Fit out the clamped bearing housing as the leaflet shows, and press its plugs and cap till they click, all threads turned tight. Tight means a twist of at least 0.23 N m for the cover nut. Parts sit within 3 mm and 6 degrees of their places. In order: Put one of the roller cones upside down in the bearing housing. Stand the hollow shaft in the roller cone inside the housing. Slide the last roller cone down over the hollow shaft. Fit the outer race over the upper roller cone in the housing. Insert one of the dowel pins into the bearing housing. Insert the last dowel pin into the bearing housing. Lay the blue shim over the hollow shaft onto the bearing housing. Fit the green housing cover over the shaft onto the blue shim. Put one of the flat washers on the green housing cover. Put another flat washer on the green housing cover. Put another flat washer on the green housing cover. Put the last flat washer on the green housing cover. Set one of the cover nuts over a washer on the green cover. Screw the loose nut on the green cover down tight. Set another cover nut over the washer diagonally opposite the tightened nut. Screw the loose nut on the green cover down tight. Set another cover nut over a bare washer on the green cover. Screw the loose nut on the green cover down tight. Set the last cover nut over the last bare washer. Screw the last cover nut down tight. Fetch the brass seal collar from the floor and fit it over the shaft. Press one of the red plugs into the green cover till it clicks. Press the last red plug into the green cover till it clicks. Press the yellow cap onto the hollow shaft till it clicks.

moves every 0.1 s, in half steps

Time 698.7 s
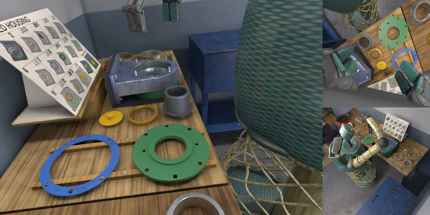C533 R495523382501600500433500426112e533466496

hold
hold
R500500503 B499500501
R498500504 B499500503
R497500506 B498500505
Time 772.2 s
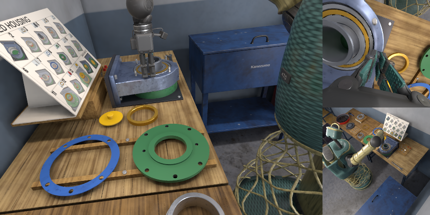C533 R482571424500600499508499400009e553445492

R500504500
R500498500500500500513
R500496500
hold
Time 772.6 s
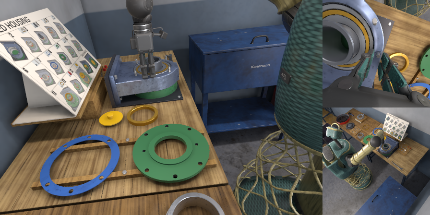C533 R482571424500600499508499400022e554445492

hold
hold
hold
R501480499
R499460501500500500506e518492511
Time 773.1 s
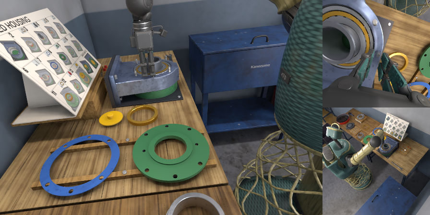C533 R482570424500600499508499400022e555444492

R492444512e526494520
R483440529e530498527
R468438554e530504535
R453440576e527512541
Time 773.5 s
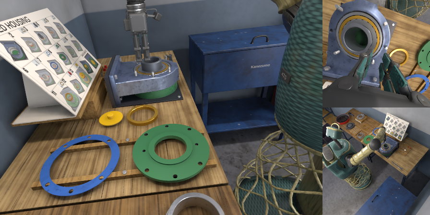C533 R477555432500600499508499400028e561443498

R442450591e517518539
R435462595e506524536
R429472592e493526528
R427484592503500500500e484530521
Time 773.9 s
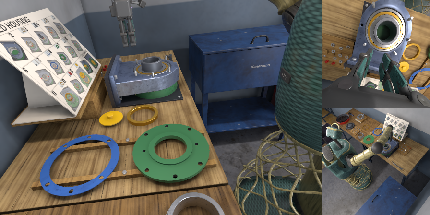C533 R462547452500600498508498400028e563448506

R421498591e472534514
R415510588e461538508
R413522580e452540501
R411534571e445546496
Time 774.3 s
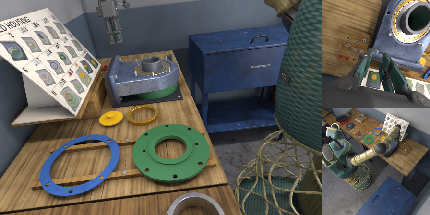C533 R444550471501600499508499400028e555457509

R410548561e435552492
R410562553e430558486
R412574540e427562480
R415582529e425568474
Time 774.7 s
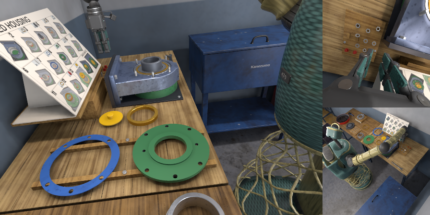C533 R425563482501600499508499400028e540470506

R423586516e429566470
R432584506e436566472
R450564499
R468542497
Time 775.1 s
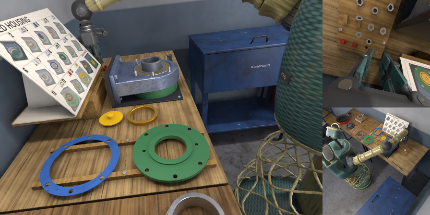C533 R412579484501600499508499400028e526483500

R485520495
R496506496
hold
hold
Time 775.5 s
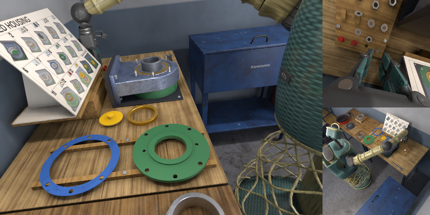C533 R411581484500600499508499400028e524485499

R500512497501500501496
R500526497
R500534497
R500536500
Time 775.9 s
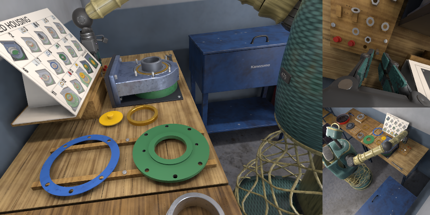C533 R411586484500600500508500400024e524487499

R500532500
R500524497
R500514497
R501504499500500500476
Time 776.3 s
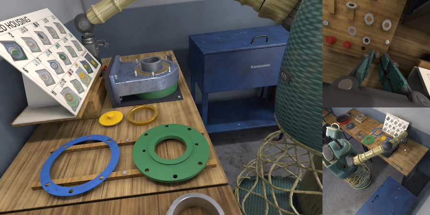C533 R411591484500600500508500400024e522489499

hold
hold
hold
hold
hold
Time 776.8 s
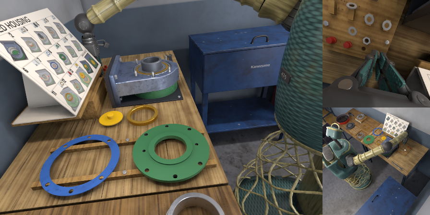C533 R411591484500600500508500400009e522489499

R501478499
R501454499e511484503
R509422498e521468505
R516402496e529452506
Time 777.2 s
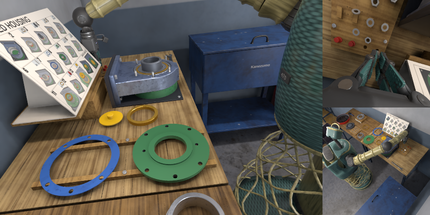C533 R412582484499600500508500400009e525485499

R529394493e538442509
R544400489e549438515
R567416487e563436524
R583436484e572438531
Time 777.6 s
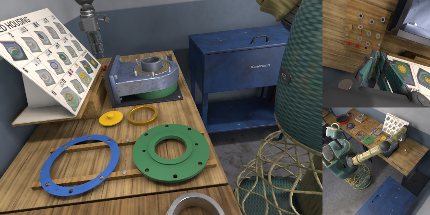C533 R421561482499600500508500400009e536471503

R597458482e578446537
R604478478e579454539
R607498478e576464539
R608510479e575470537
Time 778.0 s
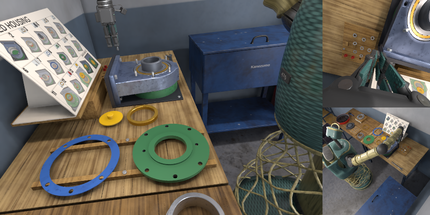C533 R443555477498600500508500400009e553461511

R607522478e571478536
R607528478e566484534
R604532478e561488531
R600534479e555492528
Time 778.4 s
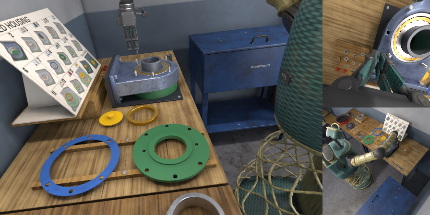C533 R466561473499600500508500400009e568457519

R579528485e542494522
R553520490500500500500e526498514
R526512493
hold
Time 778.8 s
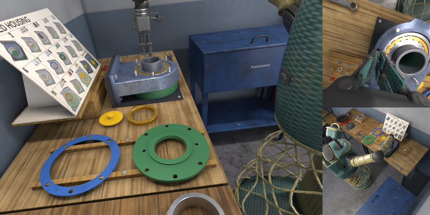C533 R478565471498600500508500400009e575456522

hold
hold
hold
R501504499
R501508499
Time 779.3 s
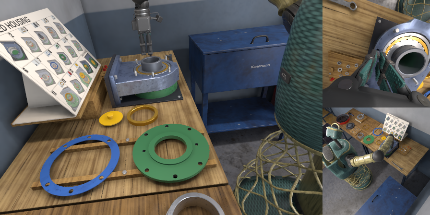C533 R479566471499600500508500400009e575456522

R500510500
R500510500
R500510497
R500510497
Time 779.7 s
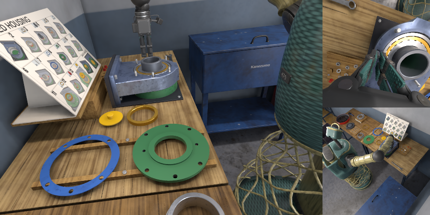C533 R478568470499600500508500400009e574456522

R501510499
R500498500
hold
hold
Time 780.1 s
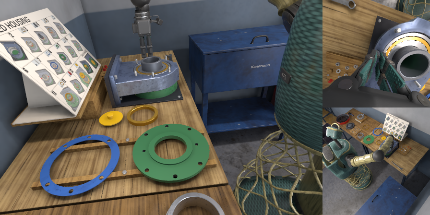C533 R478568471499600500508500400009e574456522

hold
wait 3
R501502499
R500504497
R500506497
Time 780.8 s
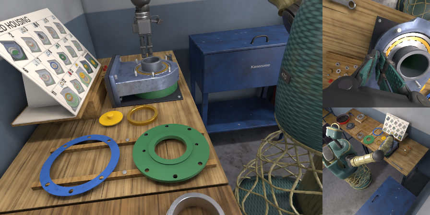C533 R478568470499600500508500400009e573456521

hold
R500506500499500499500
hold
hold
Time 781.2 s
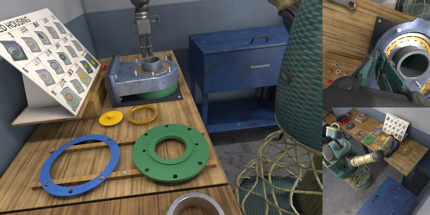C533 R478568471500600500508500400009e573456521

R501504499500498500500
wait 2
R500504500
hold
R500506500
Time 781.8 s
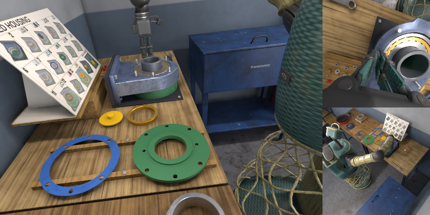C533 R478569470500600500509500400009e573456522

hold
R500506500
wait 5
R501504499
hold
R499504499
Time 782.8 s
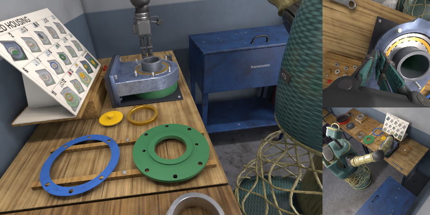C533 R478569470500600500509500400009e573456521

R497504500
R499504501
hold
R500504503
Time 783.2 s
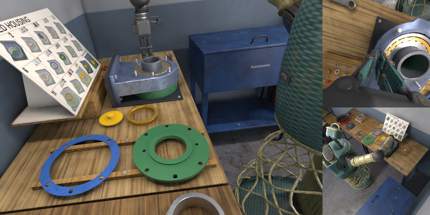C533 R478569471500600500509500400009e573456521

hold
R503504503
hold
R503504500
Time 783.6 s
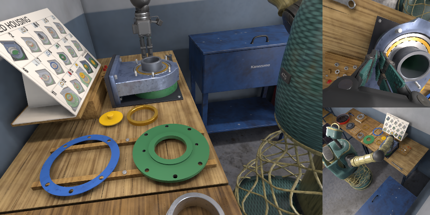C533 R479569471499600499509499400009e573456522

R504506499
R503506497
R503504497
hold
R501504499
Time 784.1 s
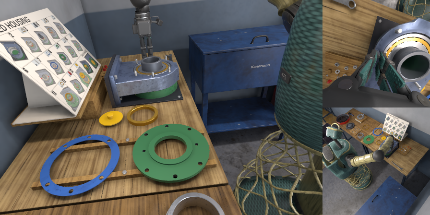C533 R479569471499600500509500400009e573456521

hold
R500504500500498500500
hold
R500506497
R499506496
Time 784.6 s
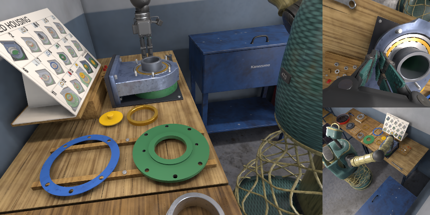C533 R479569471500600500510500400009e573456521

R496504496
hold
R494504497
R494504497
